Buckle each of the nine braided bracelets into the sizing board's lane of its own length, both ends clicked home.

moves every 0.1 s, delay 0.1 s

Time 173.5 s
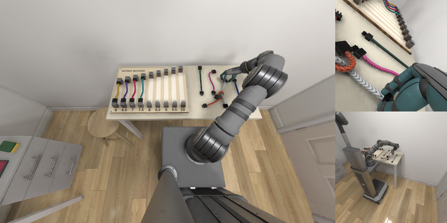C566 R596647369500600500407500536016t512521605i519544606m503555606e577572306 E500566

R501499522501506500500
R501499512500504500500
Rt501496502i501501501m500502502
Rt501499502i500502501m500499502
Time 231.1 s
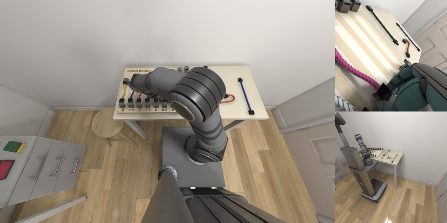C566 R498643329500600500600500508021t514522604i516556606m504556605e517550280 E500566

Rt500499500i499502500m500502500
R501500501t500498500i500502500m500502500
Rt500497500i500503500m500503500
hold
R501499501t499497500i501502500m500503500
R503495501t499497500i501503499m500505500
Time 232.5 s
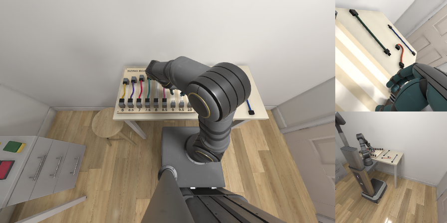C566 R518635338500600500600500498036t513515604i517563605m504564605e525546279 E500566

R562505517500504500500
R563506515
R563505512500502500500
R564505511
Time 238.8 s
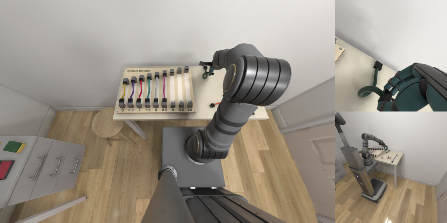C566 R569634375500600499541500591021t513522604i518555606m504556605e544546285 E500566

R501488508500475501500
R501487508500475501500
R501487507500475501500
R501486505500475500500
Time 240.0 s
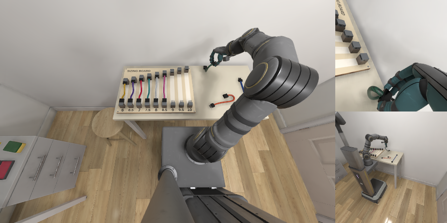C566 R569618378500600500453500588021t513522604i518555606m504556605e558549286 E500566

R496476488500476500500
R494475486499476501500
R492473483499476501500
R490471481499476500500
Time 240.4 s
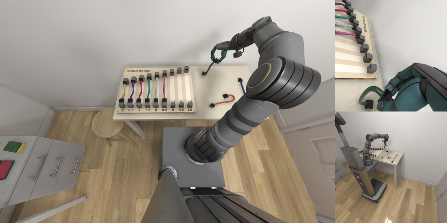C566 R568611375500600500432500574020t513522604i516555606m503555605e560549286 E500566

R487470478500476500500
R485470476500476500500
R482470474500476501500
R479472472499475500500
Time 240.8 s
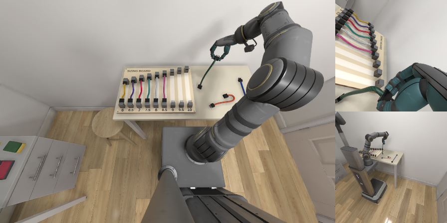C566 R563600367500600501412500548020t513522604i516555606m503555605e559548284 E500566

R476475472499476500500
R473478472499475500500
R472483474500476501500t501519494i501486495
R472489477499476501500
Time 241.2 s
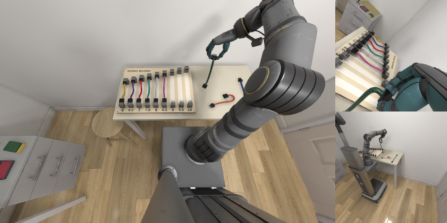C566 R556592358501600500403501525020t513522604i516555606m503555605e555546281 E500566

R472496480499476500500
R473501484499476500500
R474506487500475500500
R476511490500475500500
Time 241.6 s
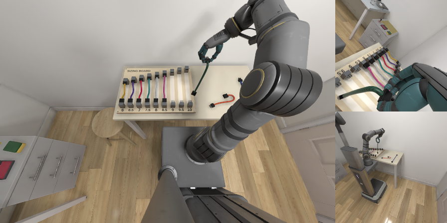C566 R545590350500600500400500492020t513522604i518554605m504555605e552545280 E500566

R479516493500475500500
R481519495499476500500
R485520498499478501500
R488520499500481501500
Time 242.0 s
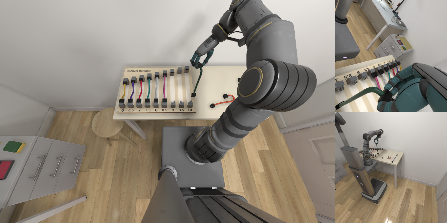C566 R538595348501600500407500464020t513522604i518554605m504555605e552546282 E500566

R492516500500486500500
R495511500500491500500
R498506501500495500500
hold
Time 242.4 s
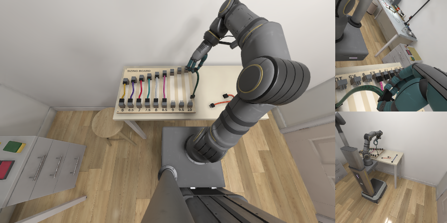C566 R535600347500600500414500449020t513522604i518554605m504555605e553547286 E500566

hold
hold
R497500504500501500500
R492500509500503500500
R483502519500505500500
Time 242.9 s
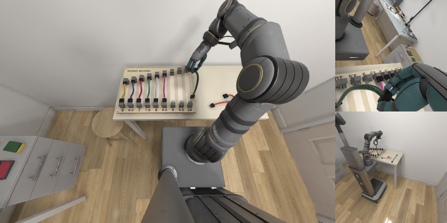C566 R534601348500600500414500448020t513522604i518554605m504555605e554548287 E500566

R475505528500508500500
R468512537500512500500
R464519541500516500500
R464528541500519500500
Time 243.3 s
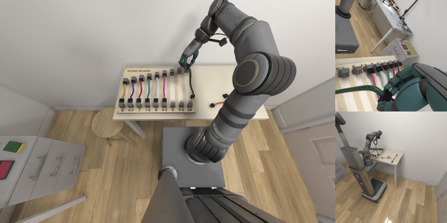C566 R526603358500600500410500457020t513522604i518554605m504555605e555551293 E500566

R466536539501521500500
R471545534501522500500
R477551529501522500500
R483556522501520500500
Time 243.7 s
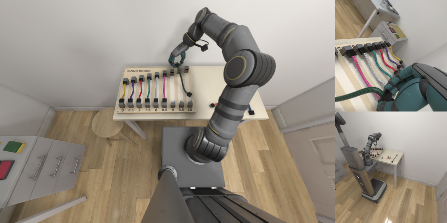C566 R514616371501600499402500480020t513522604i518554605m504555605e554557303 E500566

R488557518501518500500
R493554512501514500500
R497546508501511500500
R500534505501507500500
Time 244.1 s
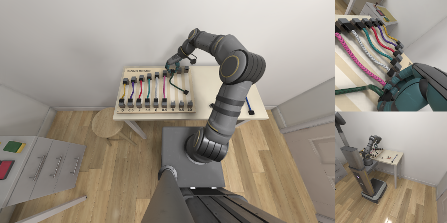C566 R510635377501600499400501500020t513522604i518554605m504555605e554561308 E500566

R501523503501505500500
hold
R501505500
hold
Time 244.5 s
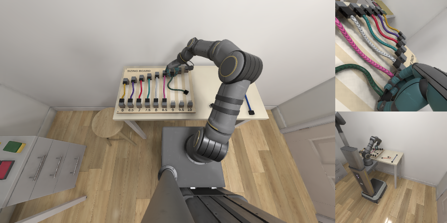C566 R510643378501600500400501506020t513522604i518554605m504555605e555564310 E500566

hold
hold
R500498501499499501500t502522493i499484495m501494498
R500498502t502526491i499482493m501493497
R500498506t502526490m500492497
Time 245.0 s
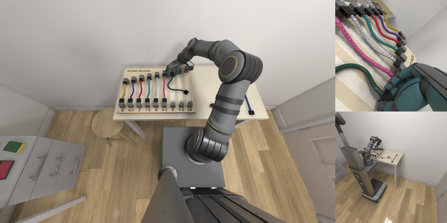C566 R510643378500600500400500505020t513522604i518554606m504556605e555564310 E500566

R500499509500499500500
R500500512i498482493
R501500513500498500500
R502499513500497500500
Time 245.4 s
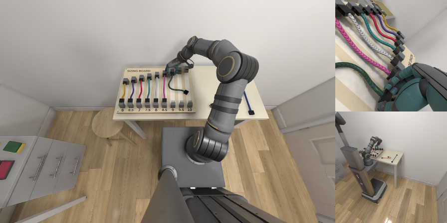C566 R510642380500600499400500504020t512522604i518554605m504556605e554566312 E500566

R503499513500496500500
R503500514501496500500
R503500515501496500500
R503500512
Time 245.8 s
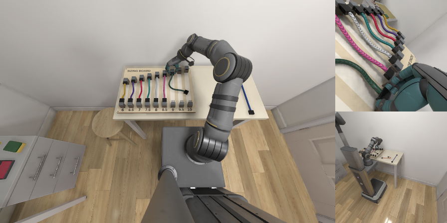C566 R510642384500600499400500500020t516522604i518555605m504555605e554570316 E500566

hold
hold
R503500507t497525490
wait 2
R502500504
R501500501
